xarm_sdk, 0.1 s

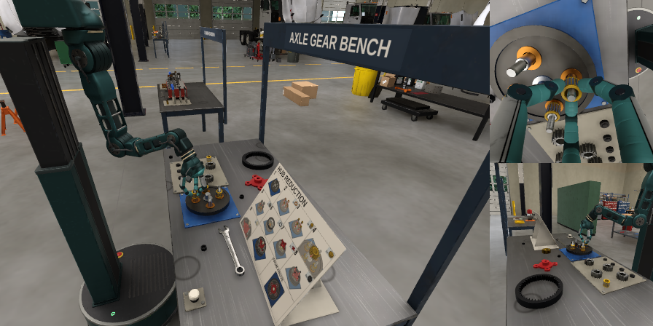R 376 -211 81, 0 0 -100, -67 74 0, 22, tips 0 -18 152, 16 9 152, -17 10 152. Base. Camera 274 -1100 708, 30 82 -49, 94 -33 2
arm.set_servo_cartesian([375.5, -210.7, 80.8, 180.0, 0.0, -138.1])
arm.set_gripper_position(125)
arm.move_thumb(0.0, -18.4, 152.2)
arm.move_index(16.4, 9.5, 152.1)
arm.move_middle(-17.5, 10.1, 151.8)
base.move(0.0, 0.0, 0.0)

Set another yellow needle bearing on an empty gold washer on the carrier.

arm.set_servo_cartesian([375.5, -210.7, 66.7, 180.0, 0.0, -138.0])
arm.set_gripper_position(37)
arm.move_thumb(0.0, -7.4, 147.0)
arm.move_index(2.3, 1.4, 145.0)
arm.move_middle(-4.3, 3.0, 145.6)
